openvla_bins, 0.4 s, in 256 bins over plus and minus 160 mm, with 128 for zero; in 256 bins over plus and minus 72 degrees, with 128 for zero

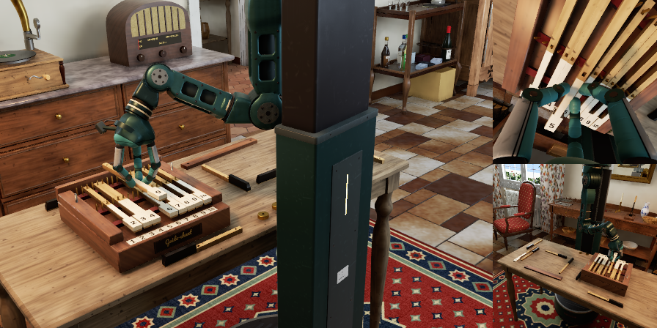R -256 36 1296, 1 94 34, 77 -23 60, 16, tips 0 -18 153, 13 8 152, -14 8 152. Base. Camera 680, -3 -92 -40

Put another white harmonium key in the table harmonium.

130 140 133 127 130 129 3 128 128 128 129 128 128 128 128 128 128 128 128
